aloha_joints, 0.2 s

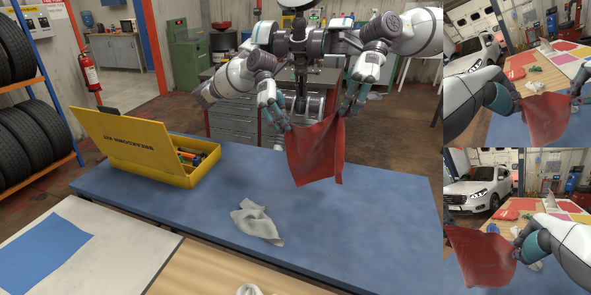R joints 91 21 -53 102 39 -77 78, 808 118 285, 12 54 -83, 99 -8 9, 0, tips 21 48 153, 31 63 155, 6 61 155. L joints 132 64 -94 110 67 -62 66, 790 287 356, 21 -21 -95, -97 -16 -18, 0, tips 19 -48 154, 30 -63 155, 6 -60 155. Torso joints 456. Base. Camera 1564 294 668, -76 -41 -51, -44 89 -7
[2.301, 1.116, -1.632, 1.913, 1.161, -1.078, 1.147, 0.00, 0.019, -0.048, 0.154, 0.030, -0.063, 0.155, 0.006, -0.060, 0.155, 1.585, 0.369, -0.924, 1.789, 0.686, -1.348, 1.363, 0.00, 0.021, 0.048, 0.153, 0.031, 0.063, 0.155, 0.006, 0.061, 0.155, 0.456, 0.000, 0.000, 0.000]

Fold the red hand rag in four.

[2.289, 1.126, -1.638, 1.876, 1.221, -1.029, 1.027, 0.00, 0.023, -0.069, 0.147, 0.029, -0.049, 0.150, 0.007, -0.054, 0.151, 1.668, 0.379, -0.978, 1.776, 0.726, -1.411, 1.307, 0.00, 0.023, 0.069, 0.146, 0.029, 0.050, 0.149, 0.007, 0.055, 0.152, 0.456, 0.000, 0.000, 0.000]
